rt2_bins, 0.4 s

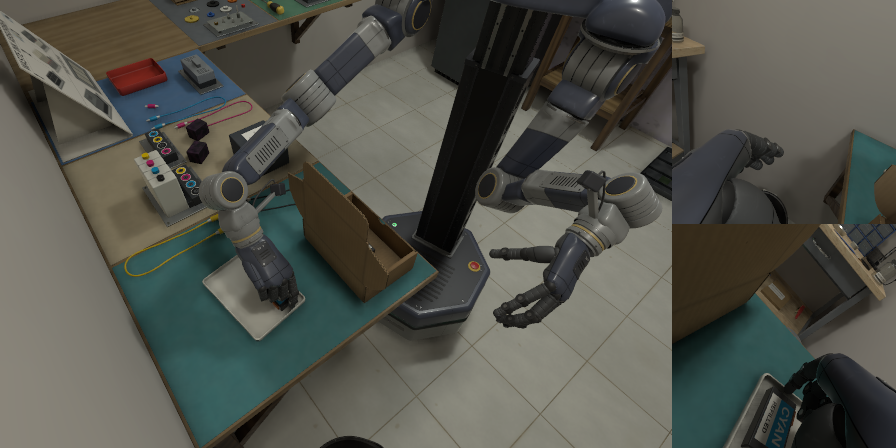R 673 -123 850, 9 0 -100, 15 99 1, 49, tips 15 3 125, 15 90 125, 6 44 74, -10 40 66, -22 39 59. L 499 234 993, 33 -71 -62, -90 -43 0, 96, tips 15 12 123, 21 -106 124, 4 -106 125, -13 -107 122, -28 -104 102. Base. Camera 930 191 1562, -52 -35 -78, -57 82 1

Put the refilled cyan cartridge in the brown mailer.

0 127 127 123 128 128 128 125 128 128 128 128 128 128 128 128 128 128 128 128 128 128 128 128 128 128 128 128 128 0 128 128 128 128 128 128 128 128 128 128 128 128 128 128 128 128 128 128
